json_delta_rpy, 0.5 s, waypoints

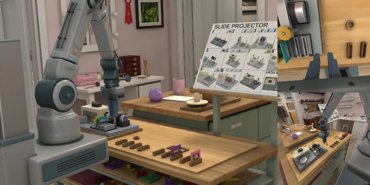R 442 110 121, 0 0 -100, -11 -99 0, 15. Base. Camera -792 -1128 505, 74 65 -17, 65 -75 -5

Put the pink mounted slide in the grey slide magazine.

{"arm": {"position": {"x": -38.3, "y": -202.6, "z": -8.5}, "grip": 0.19}}
